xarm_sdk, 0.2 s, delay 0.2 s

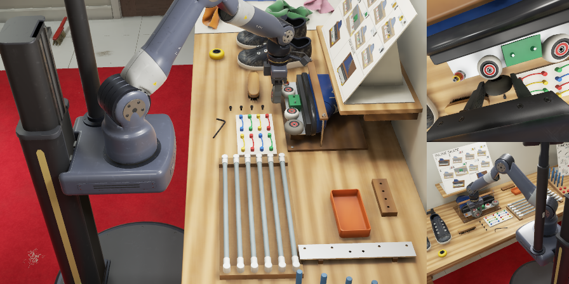R 495 294 64, -1 0 -100, -1 -100 0, 56. Base. Camera 326 -1271 1144, -2 78 -63, 100 0 -4
arm.set_servo_cartesian([495.0, 293.7, 64.0, 179.8, 0.6, -0.3])
arm.set_gripper_position(435)
base.move(0.0, 0.0, 0.0)

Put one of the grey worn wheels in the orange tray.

arm.set_servo_cartesian([496.0, 273.9, 137.5, 179.8, 0.6, -0.3])
arm.set_gripper_position(412)
base.move(-0.1, -0.1, 0.0)
